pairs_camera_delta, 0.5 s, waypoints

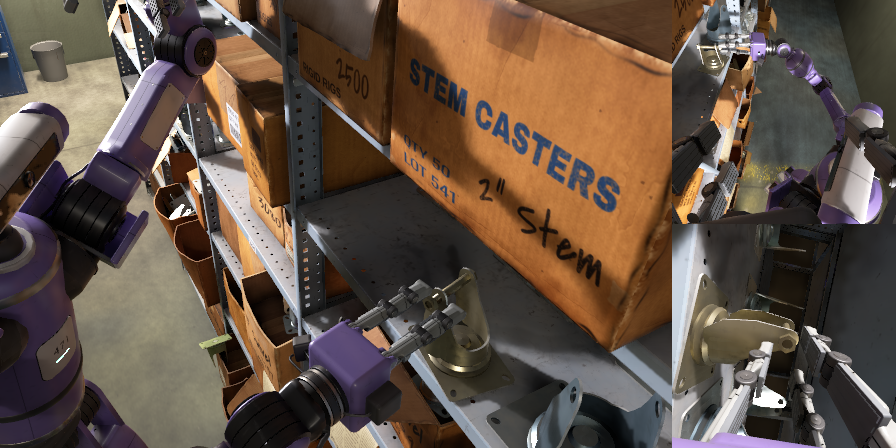R 116 115 732, 75 -41 52, 0 -78 -62, 28. L -291 -286 817, 31 93 -21, -73 9 -68, 128. Camera 643, 0 -80 -60

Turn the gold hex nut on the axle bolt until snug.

R: position x=-4 y=-13 z=-3 rotation rx=-47.2 ry=+24.4 rz=-34.1 | L: position x=+0 y=+0 z=+0
